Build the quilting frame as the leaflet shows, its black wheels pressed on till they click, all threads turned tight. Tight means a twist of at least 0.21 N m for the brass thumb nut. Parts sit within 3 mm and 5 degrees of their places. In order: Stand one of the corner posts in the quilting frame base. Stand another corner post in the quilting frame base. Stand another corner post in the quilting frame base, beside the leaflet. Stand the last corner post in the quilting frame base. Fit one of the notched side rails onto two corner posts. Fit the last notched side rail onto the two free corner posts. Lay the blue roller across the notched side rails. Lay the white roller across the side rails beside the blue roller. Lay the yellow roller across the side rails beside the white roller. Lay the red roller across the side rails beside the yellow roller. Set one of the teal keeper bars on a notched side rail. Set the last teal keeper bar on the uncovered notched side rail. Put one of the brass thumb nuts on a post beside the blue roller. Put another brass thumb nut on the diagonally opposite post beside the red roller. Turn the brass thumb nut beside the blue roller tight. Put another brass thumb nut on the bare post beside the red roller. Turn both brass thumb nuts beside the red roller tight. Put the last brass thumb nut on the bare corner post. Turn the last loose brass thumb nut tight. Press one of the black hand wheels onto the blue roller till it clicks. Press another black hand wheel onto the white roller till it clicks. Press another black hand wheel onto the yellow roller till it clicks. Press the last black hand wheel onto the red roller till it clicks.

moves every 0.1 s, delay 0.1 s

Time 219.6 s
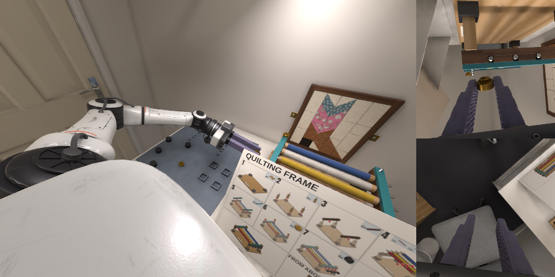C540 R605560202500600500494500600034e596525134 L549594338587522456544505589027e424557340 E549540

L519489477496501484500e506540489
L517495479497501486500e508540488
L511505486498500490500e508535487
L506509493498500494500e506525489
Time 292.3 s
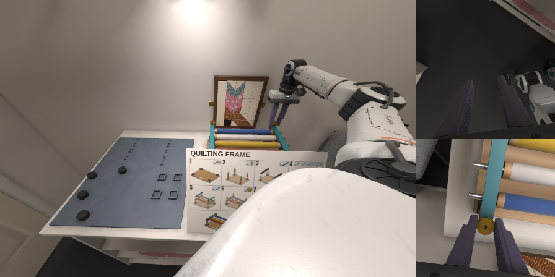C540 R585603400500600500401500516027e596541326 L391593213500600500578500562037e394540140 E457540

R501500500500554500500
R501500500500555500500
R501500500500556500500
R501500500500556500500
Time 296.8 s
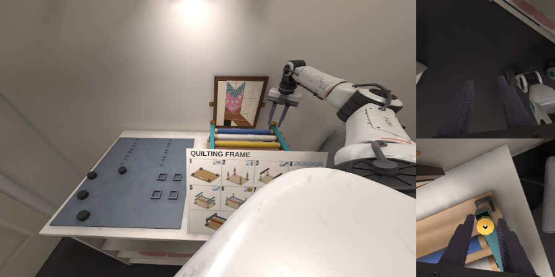C540 R585604400500600500593500463037e596542326 L391593213500600500578500562037e394540140 E457540

R500499500500445501500
R501499500500445500500
R500500500500445500500
R500501500500445500500
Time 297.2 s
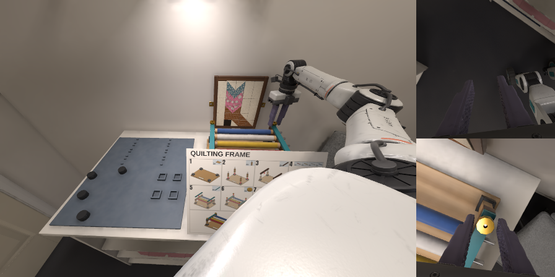C540 R586604400500600500590500543037e596542326 L391593213500600500578500562037e394540140 E457540

R500501500500444500500
R500500500500444500500
R500500500500445500500
R500500500500445500500
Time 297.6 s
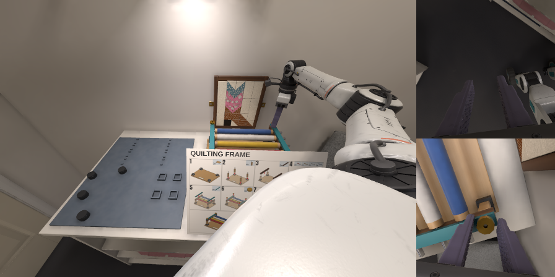C540 R585604400500600500529500596037e596542326 L391593213500600500578500562037e394540140 E457540

R500500500500445500500
R500500500500445500500
R500500500500445500500
R500499500500445500500
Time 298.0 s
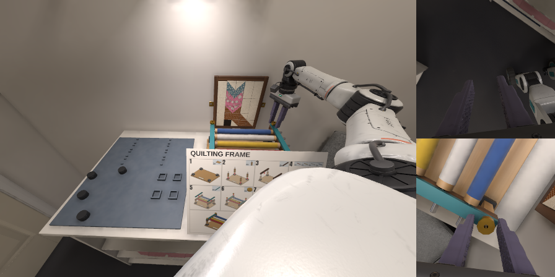C540 R585604400500600500449500586037e596542326 L391593213500600500578500562037e394540140 E457540

R500499500500445500500
R500500500500445500500
R500501500500448500500
R500500500500467500500
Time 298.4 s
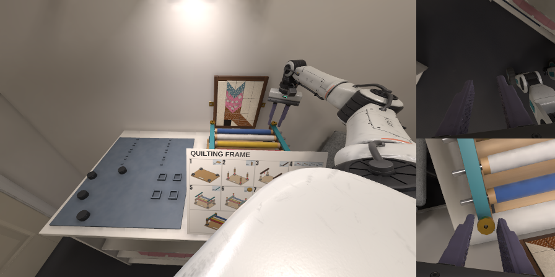C540 R585604400500600500402500521037e596542326 L391593213500600500578500562037e394540140 E457540

hold
R500500500
R500500500500500500463
hold
hold
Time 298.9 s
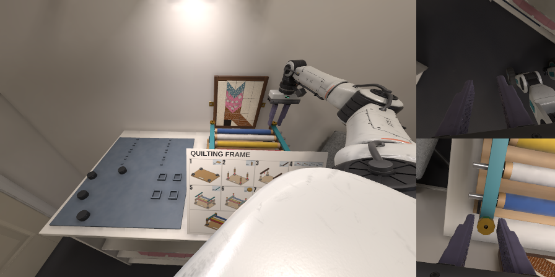C540 R585604400500600500400500502037e596542326 L391593213500600500578500562037e394540140 E457540

hold
hold
hold
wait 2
R500500500500523500500
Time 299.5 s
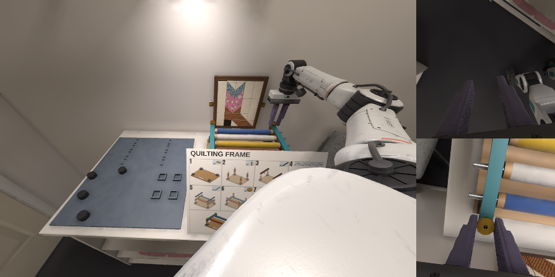C540 R585604400500600500400500502027e596542326 L391593213500600500578500562037e394540140 E457540

R500500500500546500500
R500500500500555500500
R500500500500555500500
R501500500500555500500
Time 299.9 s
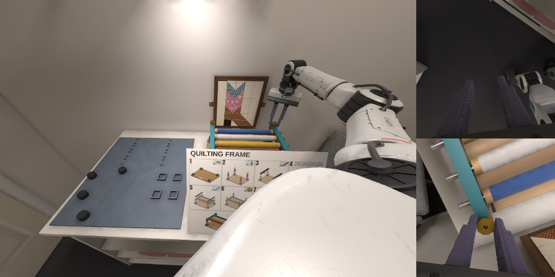C540 R585604400500600500428500569027e596542326 L391593213500600500578500562037e394540140 E457540

R501500500500555500500
R501500500500556500500
R500500500500556500500
R500500500500555500500
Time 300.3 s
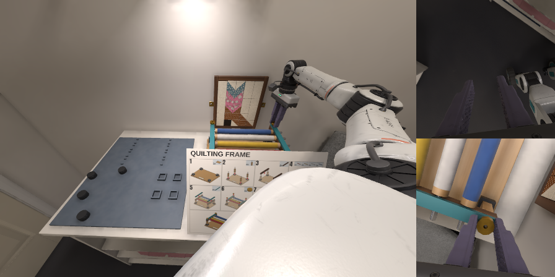C540 R585604400500600500503500600027e596542326 L391593213500600500578500562037e394540140 E457540

R500500500500555500500
R501500500500555500500e501498500
R501500500500555500500
R500500500500556500500
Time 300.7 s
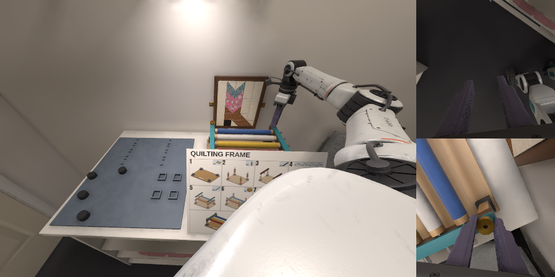C540 R585604400499600500575500566027e596542326 L391593213500600500578500562037e394540140 E457540

R500500500500556499500
R500500500500555499500
R501500500500555500500
R501500499500555500500
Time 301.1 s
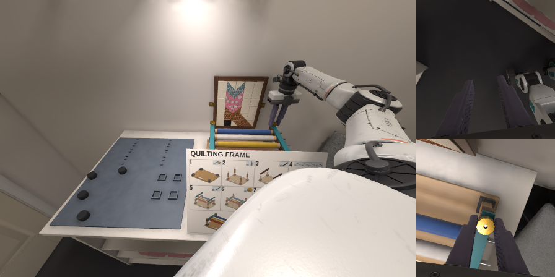C540 R585604400500600500599500489027e596542326 L391593213500600500578500562037e394540140 E457540

R500500499500555500500
R500500500500555500500
R500500500499556500500
R500500500499556500500
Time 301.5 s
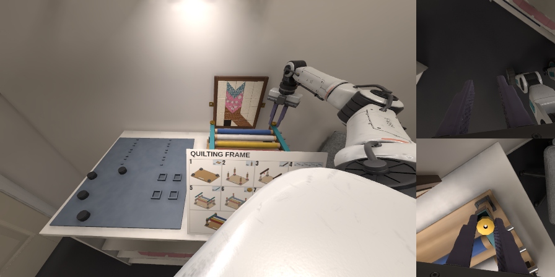C540 R585604400500600500559500419027e596543326 L391593213500600500578500562037e394540140 E457540

R500500500500555500500
R500500500500555500500
R500500500500555500500
R500500500500555500500
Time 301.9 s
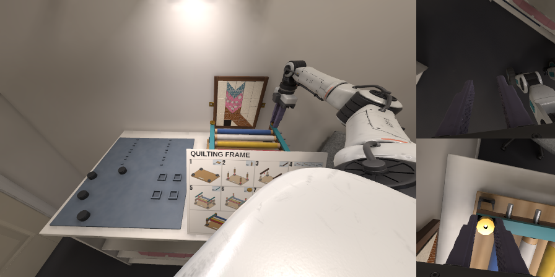C540 R585604400500600500480500402027e596543326 L391593213500600500578500562037e394540140 E457540

R500500500500555500500
R500500500500555500500
R500500500500552500510e500497500 Le500501500
R500500500500533500500
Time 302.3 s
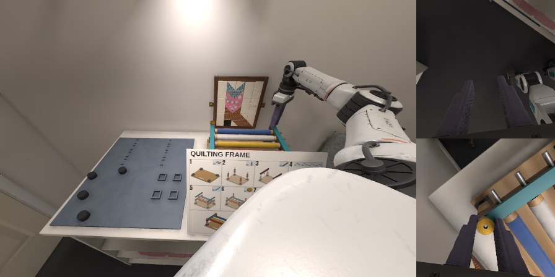C540 R585604400500600500415500447027e596542326 L391593213500600500578500562037e394541140 E457540

hold
hold
R500500500500500500500
hold
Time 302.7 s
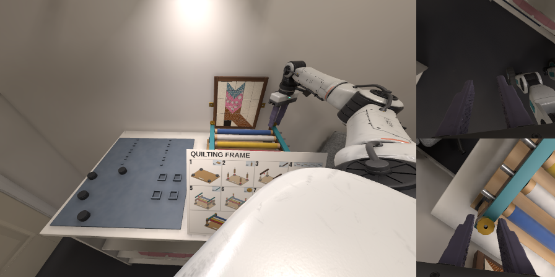C540 R585605400500600500410500456037e596542326 L391593213500600500578500562037e394541140 E457540

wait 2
R501500500500477500500
R501500500500454500500
R500500500500445500500
R499500500500445500500
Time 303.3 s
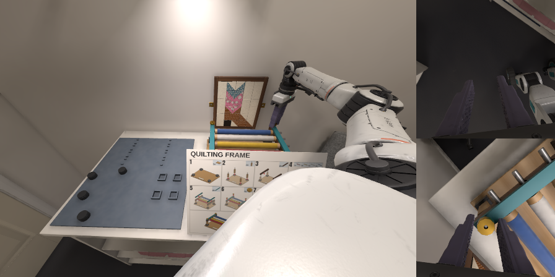C540 R586605400500600500437500422037e596542326 L391593213500600500578500562037e394541140 E457540

R500500500500445500500
R500500500500445499500
R500500500500445500500
R500500500500445500500
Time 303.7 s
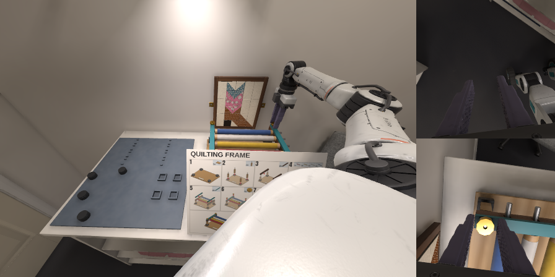C540 R585605400500600500515500401037e596543326 L391593213500600500578500562037e394541140 E457540

R500500500500445500500
R500500500500444500500
R500500500500444500500
R500500500500445500500
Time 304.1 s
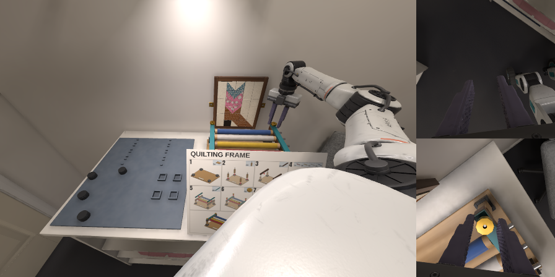C540 R586605400500600500583500445037e596543326 L391593213500600500578500562037e394541140 E457540

R500500500500445500500
R500500500500445500500
R500500500500445500500
R500500500500445501500
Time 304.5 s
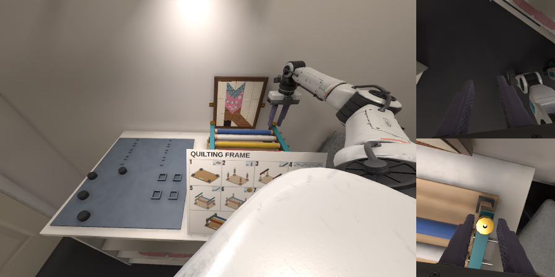C540 R586605400500600500597500524037e596543326 L391593213500600500578500562037e394541140 E457540

R500500500500445501500
R500500500500445500500
R500500500500445500500
R500500500500445500500
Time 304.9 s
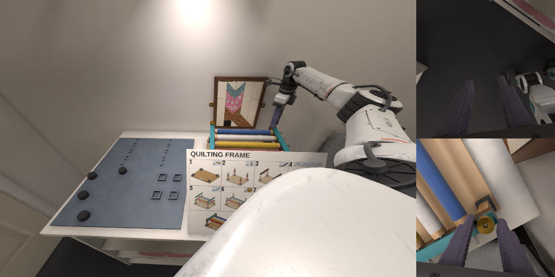C540 R585605400500600500548500588037e596543326 L391593213500600500578500562037e394541140 E457540

R500500500500445500500
R500500500500444500500
R500500500500444500500
R500500500500445500500
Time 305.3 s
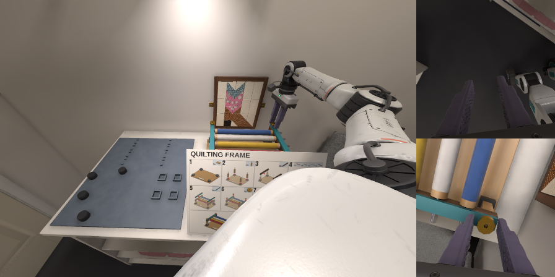C540 R586605400500600500468500595037e596543326 L391593213500600500578500562037e394541140 E457540

R500500500500445500500
R500500500500445500500
R500501500500445500500
R500501500500449500500
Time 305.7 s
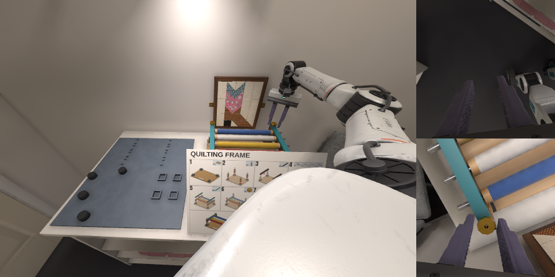C540 R586605400500600500408500540037e596543326 L391593213500600500578500562037e394541140 E457540

R500500500500468500500
R500499500500488500500
hold
R500500500500500500463
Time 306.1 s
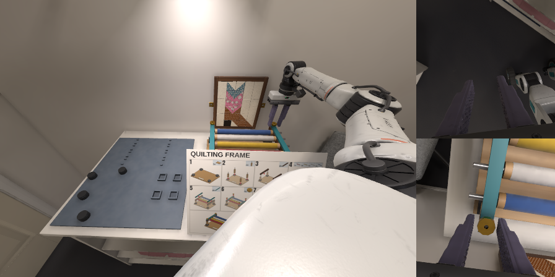C540 R586605400500600500400500502037e596543326 L391593213500600500578500562037e394541140 E457540

hold
hold
hold
hold
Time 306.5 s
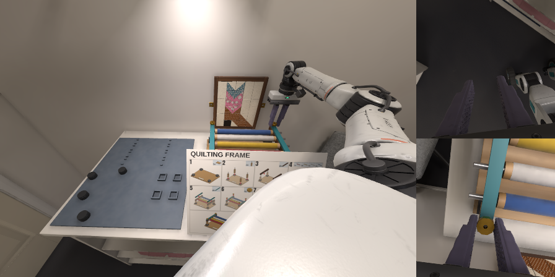C540 R585605400500600500400500502027e596543326 L391593213500600500578500562037e394541140 E457540

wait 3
R500500500500522500500
R499500500500544500500
R499500500500552500500
R500500500500552500500
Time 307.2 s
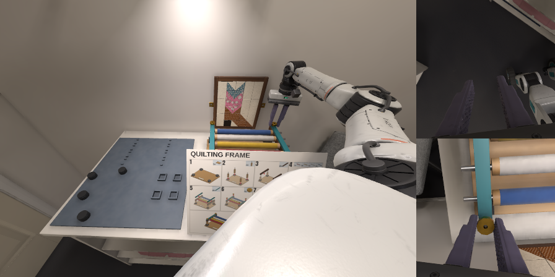C540 R585605400500600500409500542027e596543326 L391593213500600500578500562037e394541140 E457540

R500500500500552500500
R500500500500552500500
R500500500500552500500
R500500500500552500500
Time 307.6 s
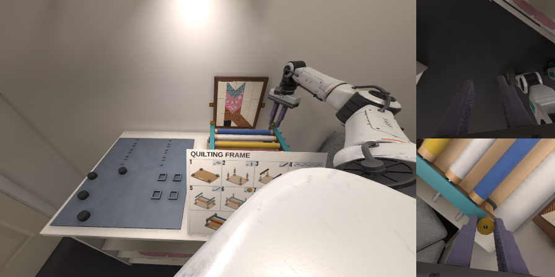C540 R585605400500600500465500594027e596543326 L391593213500600500578500562037e394541140 E457540

R500500500500553500500
R500500500500553500500
R500500500500552500500
R500500500500552499500
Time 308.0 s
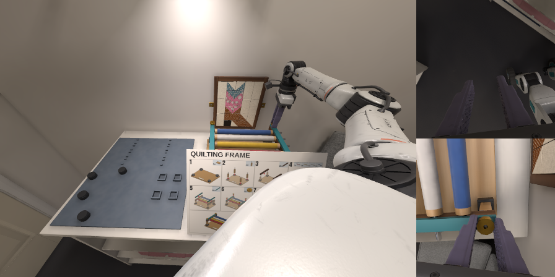C540 R585605400500600500542500591027e596543326 L391593213500600500578500562037e394541140 E457540

R500500500500552499500
R501500500500552500500
R501500500500552500500
R500500500500552500500
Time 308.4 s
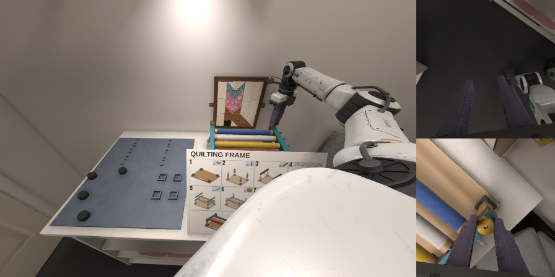C540 R585605400500600500594500535027e596543326 L391593213500600500578500562037e394541140 E457540

R500500500500553500500
R500500500500553500500e501498500
R500500500500552500500
R500500500500552500500
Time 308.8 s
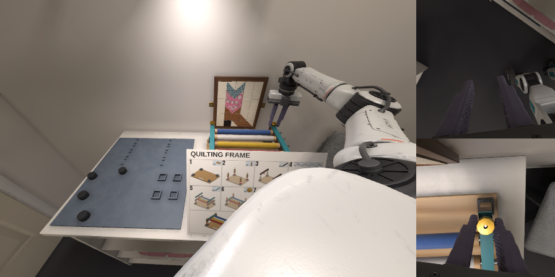C540 R585605400500600500591501458027e596543326 L391594213500600500578500562037e394541140 E457540

R500500500500552500500
R500500500500552500500
R500500500500553500500
R500500500500553500500
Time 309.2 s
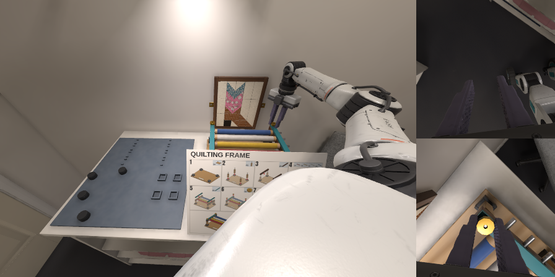C540 R585605400500600500536500407027e596543326 L391594213500600500578500562037e394541140 E457540

R500500500500553500500
R500500500500553500500
R500500500500554500500
R500500500500551500500
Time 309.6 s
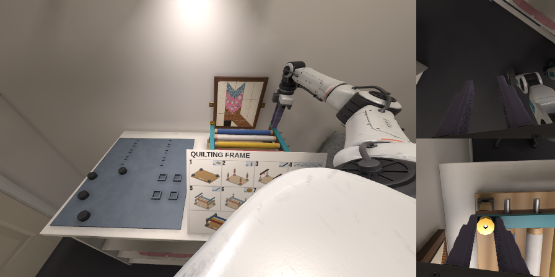C540 R585605400500600500460501408028e596543326 L391594213500600500578500562037e394541140 E457540

R500500500500532500500
hold
hold
hold
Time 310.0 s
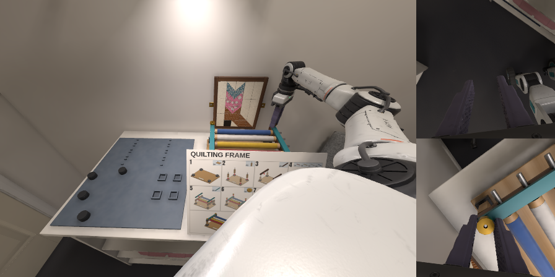C540 R585605400500600500429501429027e596543326 L391594213500600500578500562037e394541140 E457540

E508500
E532500
E562500
E585500
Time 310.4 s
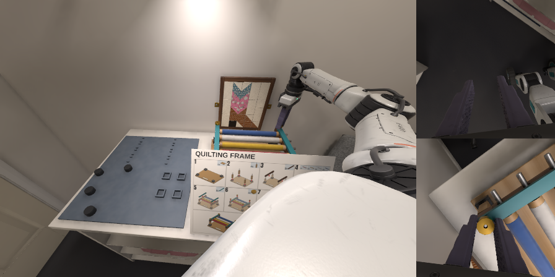C540 R604605390500600500422501438027e606543315 L390594225500600500585500553037e385541152 E463540

E588500
E569500
hold
hold
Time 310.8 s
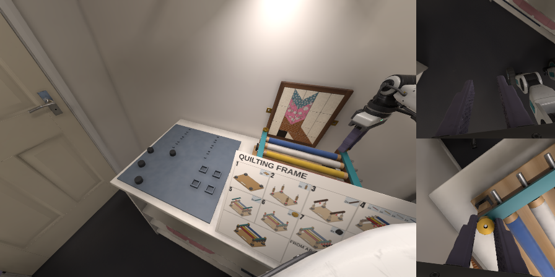C540 R649605349501600500406501465027e628543277 L394594260500600500597500524037e367541191 E482540

R500500500500501501500
hold
hold
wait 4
Re501500501 Le500495498
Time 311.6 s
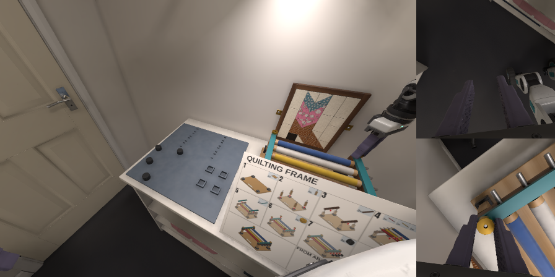C540 R651605346500600500405500468027e628543274 L395594262500600500598500522037e366541194 E483540

hold
hold
Re501501501 Le500496498
hold
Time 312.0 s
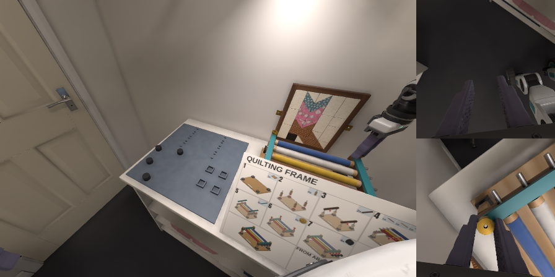C540 R651605346500600500405500468027e628544274 L395594262500600500598500522037e366540194 E483540

hold
Re500500499 Le500496499
hold
hold
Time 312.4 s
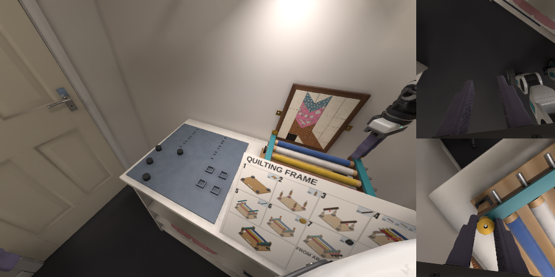C540 R651606346500600500405500468027e628544274 L395594262500600500598500522037e366538193 E483540

L500500500500500500500
Re501501501 L500500500e500495499
Re501501501 Le501494498
hold
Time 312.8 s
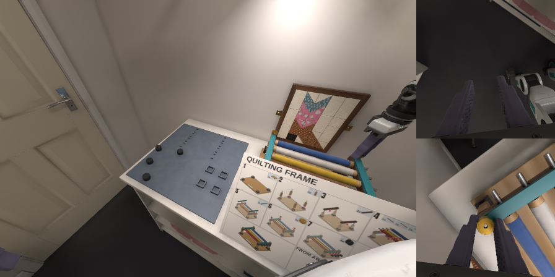C540 R651606346500600500405500468027e628544274 L395594262500600500598500522037e366537193 E483540

hold
Re501500500 Le500495499
hold
hold
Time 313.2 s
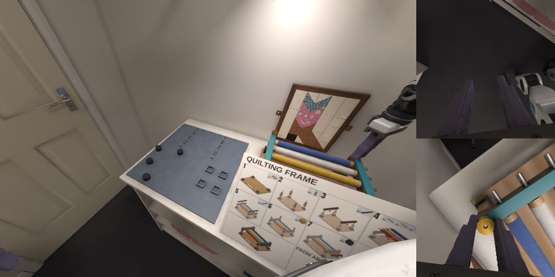C540 R651606346500600500405500468027e628544274 L395594262500600500598500522037e366536193 E483540

Le502495498
hold
Le502492500
hold
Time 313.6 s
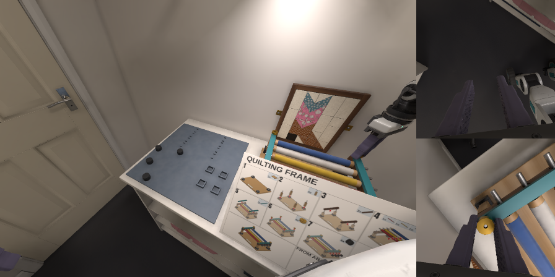C540 R651605346500600500405500468027e628544274 L395594262500600500598500522037e367533192 E483540

hold
hold
Re501496499
hold
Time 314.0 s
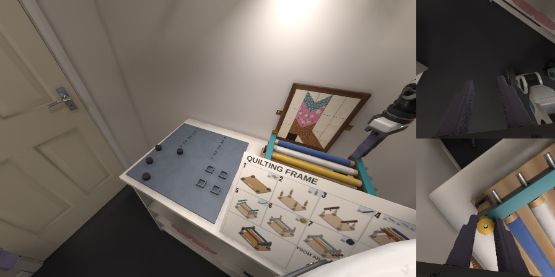C540 R651605346500600500405500468027e628544274 L395594262500600500598500522037e367532192 E483540

Re501496500
hold
Re501495499
hold
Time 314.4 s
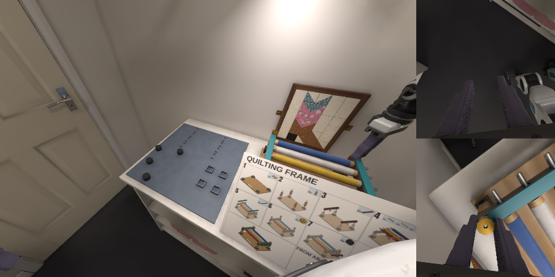C540 R651605346500600500405500468027e629542274 L395594262500600500598500522037e367533192 E483540

hold
Re500495500 Le501500500
hold
hold
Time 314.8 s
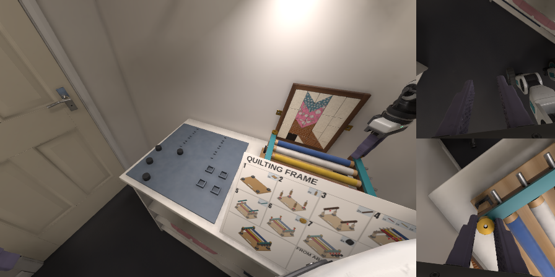C540 R651606346500600500405500468027e629541274 L395594262500600500598500522037e367533192 E483540

hold
Re500495500 Le501500500
hold
hold
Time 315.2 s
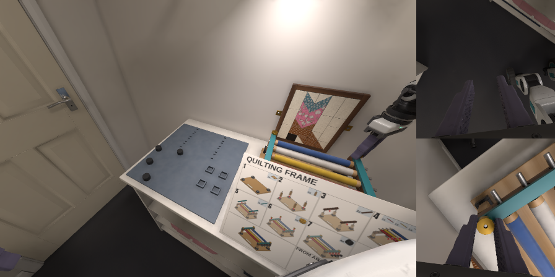C540 R651606346500600500405500468027e629540274 L395594262500600500598500522037e367533192 E483540

hold
Re500495500 Le501500500
hold
hold
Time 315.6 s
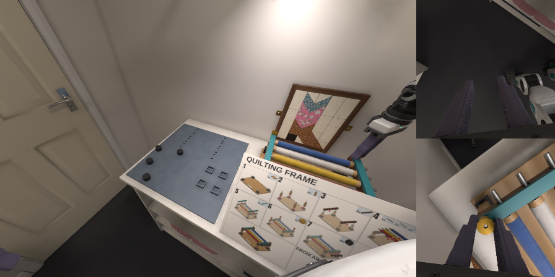C540 R651606346500600500405500468027e629539274 L395595262500600500598500522037e367533192 E483540

Re499500501
Re500493500 Le501500500
hold
hold
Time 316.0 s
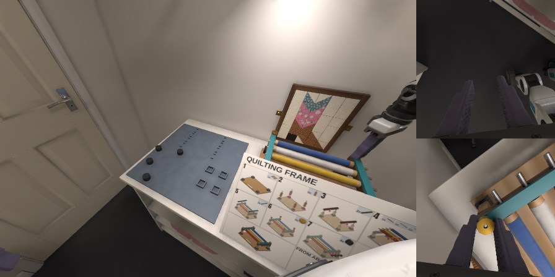C540 R651606346500600500405500468027e629537274 L395594262500600500598500522037e367533192 E483540

Re498493501
hold
hold
hold
